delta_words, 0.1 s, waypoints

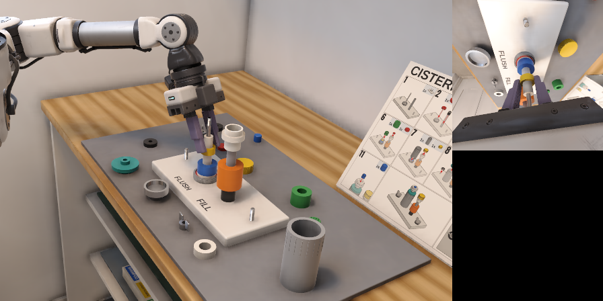R -4 486 937, 31 91 -29, 69 0 73, 28. Base. Camera 595, 3 47 88, 100 -7 0

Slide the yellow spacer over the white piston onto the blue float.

R down 18 tipaway 0 open 13 B500500500
